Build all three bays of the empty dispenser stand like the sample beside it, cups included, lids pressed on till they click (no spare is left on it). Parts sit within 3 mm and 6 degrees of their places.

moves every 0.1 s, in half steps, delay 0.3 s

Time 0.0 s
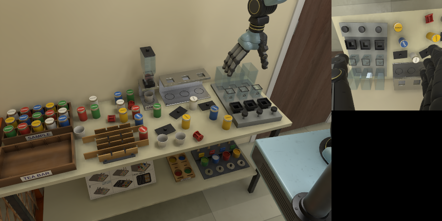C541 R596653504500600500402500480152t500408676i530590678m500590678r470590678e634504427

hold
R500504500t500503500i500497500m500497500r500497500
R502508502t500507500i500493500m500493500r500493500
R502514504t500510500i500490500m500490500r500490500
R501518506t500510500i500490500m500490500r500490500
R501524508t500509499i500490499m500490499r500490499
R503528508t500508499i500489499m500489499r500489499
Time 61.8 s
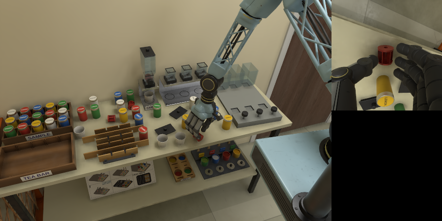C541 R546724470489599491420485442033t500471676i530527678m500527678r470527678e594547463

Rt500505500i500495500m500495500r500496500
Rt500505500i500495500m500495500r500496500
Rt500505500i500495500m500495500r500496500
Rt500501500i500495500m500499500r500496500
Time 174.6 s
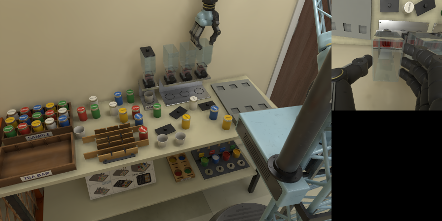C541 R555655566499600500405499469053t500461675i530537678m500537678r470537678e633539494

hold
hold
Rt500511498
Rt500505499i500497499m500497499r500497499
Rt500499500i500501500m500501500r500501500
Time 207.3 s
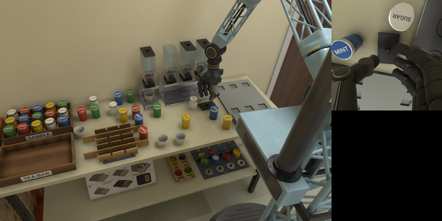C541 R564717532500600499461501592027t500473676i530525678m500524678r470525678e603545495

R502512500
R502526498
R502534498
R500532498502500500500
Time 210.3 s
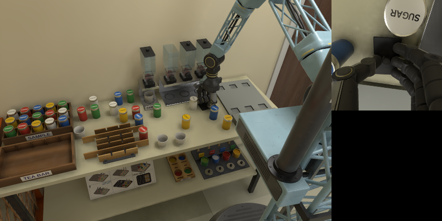C541 R564729532500600500463500593017t500478676i530520678m500519678r470520678e597553499

Rt500500499i500496500m500500499r500496500
Ri500496500r500495500
Ri500495500r500495500
Ri500495500r500495500
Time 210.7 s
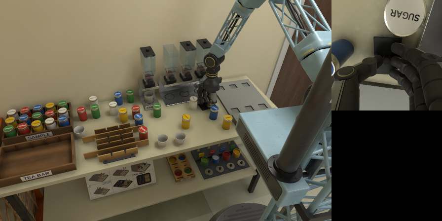C541 R564729532500600500463500593014t500480676i530516678m500518678r470516678e597553499

Ri500495500r500495500
Ri500495500r500496500
Rt500503499i500500499m500498499r500500499
Rt500507498i500499499m500496499r500499499
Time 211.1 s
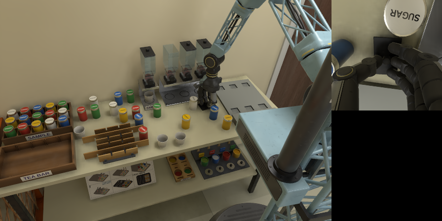C541 R564729532500600500463500593015t500480676i530511678m500518678r470510678e597554499

Rt500510496i500499498m500495498r500498498
Rt500509497
R500492500i500498499m500493498
R502474500
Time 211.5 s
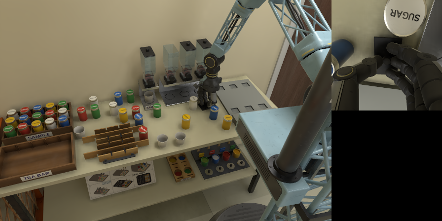C541 R564729532500600500463500593013t500481675i530508677m500518678r470508677e597554499

R502456500t500506498r500499500
R500440500
R500430500
R500426500
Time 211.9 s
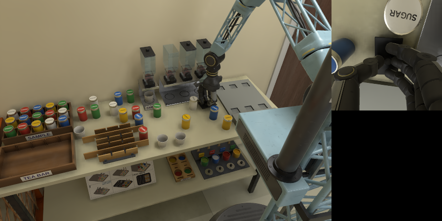C541 R564726533500600501463499593012t500483675i530506676m500519678r470506676e598552498

R502428500498500500500
R500428500
R500428500
R500428500
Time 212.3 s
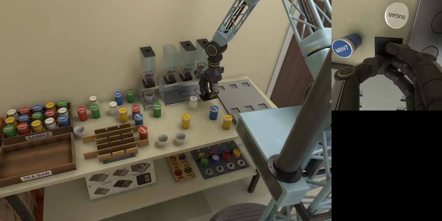C541 R564711533500600501463499593012t500483675i530506676m500519678r470505676e603541493

R500428500e531458470
R498426500500498500500e533460469
R494422499500496500500e527460466
R488418499498492500500i500499500m500491497e523460464
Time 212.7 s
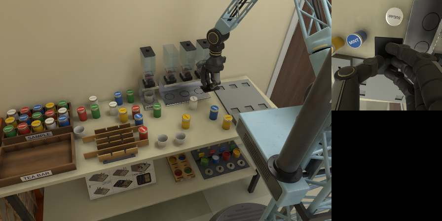C541 R564696533500600500463500593012t500483675i530506676m500519678r470505676e608531486

R480416498498488500500e519462463
R474416496498484500500
R464414495498476502500
R451412492500468502500
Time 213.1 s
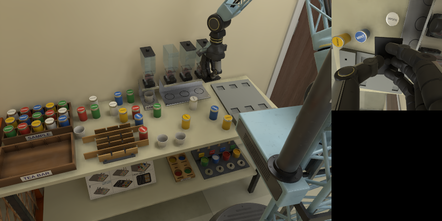C541 R562679532500600500459500591012t500483675i530506676m500519678r470505676e614522478

R439416491500460502500
R423422489500450502500
R412428493498442502500
R408438496500438502500
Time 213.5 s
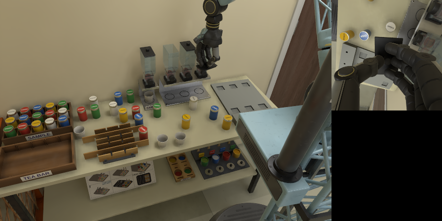C541 R554661531499600501442499581012t500483675i530505676m500519678r470505676e617515471

R411446504500438502500e490520523
R416454515500438502500e489530535
R423464532500438504500
R430476544502436504500
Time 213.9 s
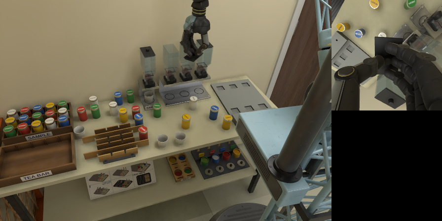C541 R535646530497600500413498550012t500483675i530505676m500519678r470505676e615514469

R439488557502438504500
R450500572502442504500
R462508575502448504500
R475512562502462502500
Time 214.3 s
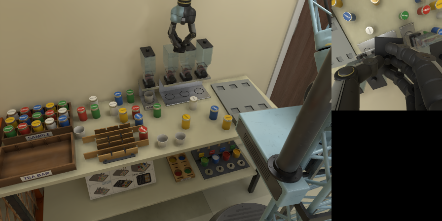C541 R520639537496600499400496505012t500483675i530505676m500519678r470505676e612522478

R484510541504476502500
R492504519
Rt500504498i500501500
Rt500502500i500502501m500492498r500502501
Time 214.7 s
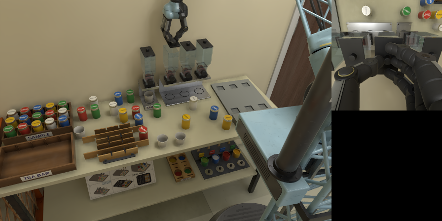C541 R512641551495600498404494472012t500483675i530505676m500519678r470505676e608535489

R502500498500500500500t500501500i500503501m500493498
Rt500501500
hold
R500500500t500503499
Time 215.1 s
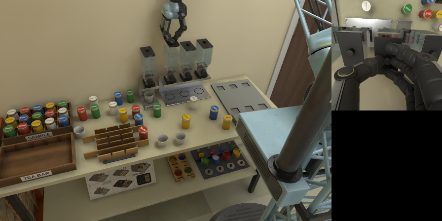C541 R511641552494600499405494469013t500482675i530506676m500518678r470506676e607537491

R498504500
R498510498
R498512498500498498500
R498512498
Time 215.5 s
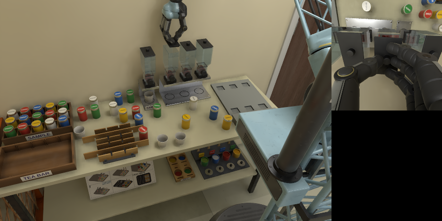C541 R512641552494600498405494469013t500481676i530508677m500518678r470507677e607537491

R498510498
R500510498
R500510500502500498500
R498510500e497508506
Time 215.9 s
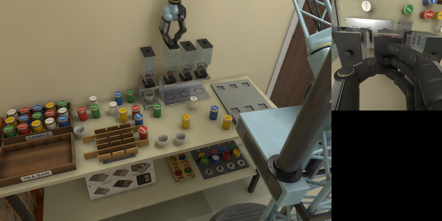C541 R511644552495600498405495468013t500481676i530508677m500518678r470507677e606538491

R496510498500498500500
R500512500
R502512500500500500500
R500510498
